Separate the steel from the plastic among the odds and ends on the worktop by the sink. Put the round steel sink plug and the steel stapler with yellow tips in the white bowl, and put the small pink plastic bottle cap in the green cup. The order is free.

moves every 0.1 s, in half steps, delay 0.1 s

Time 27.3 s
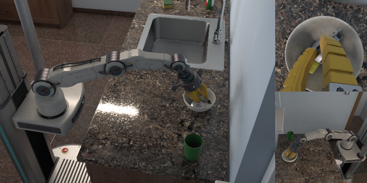C544 R566771524552586500518489402017e468718524

hold
hold
R499500498500500500522
hold
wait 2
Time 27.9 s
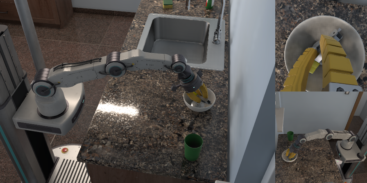C544 R566771524552586500518489402019e468719524

hold
hold
hold
hold
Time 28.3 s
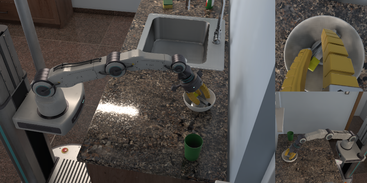C544 R566771524552586500518489402041e468719524

R499498498
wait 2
R490482499
R484464499500500500540
R475444499500500500540
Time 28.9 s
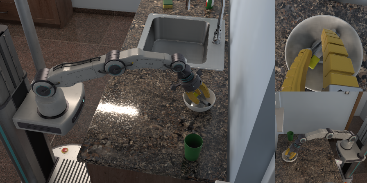C544 R565767524552586500518489402041e467714524

R465436498500500500540
R459428498500500500540
R457430498500500500540
R459438498500500500540
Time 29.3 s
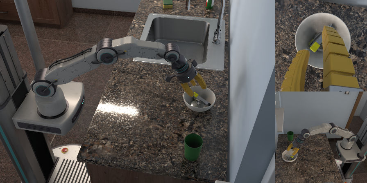C544 R557753524552585500518489402060e459697524

R463448497499500502540
R471462498501500502532
R480474498
R488486498
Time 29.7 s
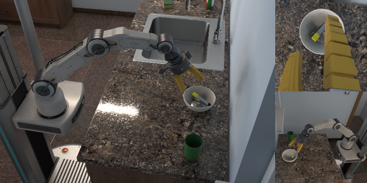C544 R550744524552586500518489402087e452689524

R496496499500500500500
hold
hold
R499498498
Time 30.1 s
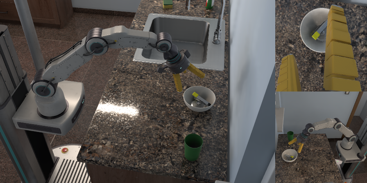C544 R550743524552586500518489402101e452689524

hold
hold
hold
hold
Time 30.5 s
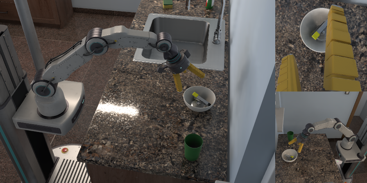C544 R550743524551586500518489402101e452689524

hold
hold
hold
hold
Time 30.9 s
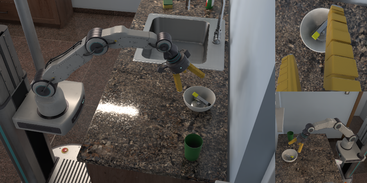C544 R550743524551586500518489402101e452689524

done
